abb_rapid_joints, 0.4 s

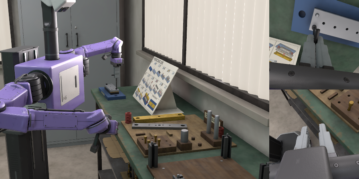R joints 95 88 72 127 -23 -59 -62, 380 -165 898, 0 87 -50, 100 0 0, 22. L joints 89 132 100 90 48 123 132, 119 726 923, 0 0 -100, -61 79 0, 5. Torso joints 656. Base. Camera 794 -1401 1404, -24 94 -25, 97 25 0
T_ROB_R: MoveAbsJ [95.0,87.9,72.3,127.3,-22.6,-58.9,-62.0], vmax, fine, tool0;
T_ROB_R: g_MoveTo 21.8;
T_ROB_L: MoveAbsJ [88.9,132.4,99.7,89.6,48.3,122.6,132.3], vmax, fine, tool0;
T_ROB_L: g_MoveTo 5.4;
Set_torso [655.7];
Set_base [0.0,0.0,0.0];

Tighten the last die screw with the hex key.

T_ROB_R: MoveAbsJ [95.0,87.8,72.3,127.3,-22.6,-58.9,-62.0], vmax, fine, tool0;
T_ROB_L: MoveAbsJ [83.8,133.0,100.0,89.5,54.7,117.6,95.4], vmax, fine, tool0;
T_ROB_L: g_MoveTo 0.0;
